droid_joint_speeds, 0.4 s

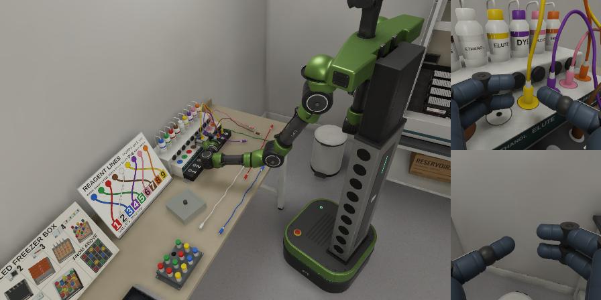R joints 76 -16 106 83 -58 3, 329 -638 931, 53 -84 -6, -84 -54 8, 22, tips 0 -20 130, 12 19 131, -12 19 131. L joints 32 20 62 84 -88 -10, 696 354 915, 96 -29 -5, -30 -95 -10, 22, tips 0 20 130, 12 -19 130, -12 -19 130. Torso joints 616. Base. Camera -507 1256 2121, 56 -49 -67, -71 -70 -7

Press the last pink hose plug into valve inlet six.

[0.00, 0.00, 0.00, 0.00, 0.00, 0.00, 0.82, 0.000, 0.000, 0.000, 0.000, 0.000, 0.000, 0.000, 0.000, 0.000, 0.11, -0.25, 0.76, -0.13, -0.24, 0.72, 0.83, 0.000, 0.000, 0.000, 0.000, 0.000, 0.000, 0.000, 0.000, 0.000, 0.000, 0.000, 0.000, 0.000]
